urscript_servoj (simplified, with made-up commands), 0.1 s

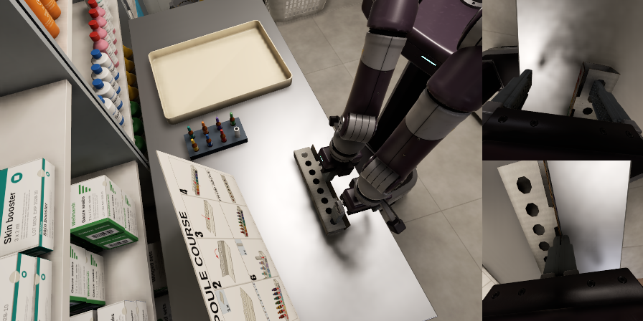R joints -42 64 12 70 -11 31 -25, 449 132 46, 11 -2 -99, -96 24 -12, 0. L joints 9 47 29 87 0 17 -112, 452 250 44, 1 0 -100, 97 -23 1, 94. Torso joints 797. Base. Camera 772 361 794, -16 -46 -87, -87 48 -9
right: servoj([-0.7324, 1.1250, 0.2009, 1.2193, -0.1851, 0.5326, -0.4418])
right: rq_move(254)
left: servoj([0.1529, 0.8152, 0.4980, 1.5168, -0.0006, 0.3042, -1.9591])
left: rq_move(0)
set_torso([0.797])
set_base([0.000, 0.000, 0.0000])

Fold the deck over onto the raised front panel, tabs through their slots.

right: servoj([-0.7111, 1.1487, 0.1833, 1.1934, -0.0969, 0.5631, -0.5386])
left: servoj([0.1531, 0.8155, 0.4960, 1.5157, -0.0066, 0.3113, -1.9542])
set_base([0.000, 0.000, -0.0002])
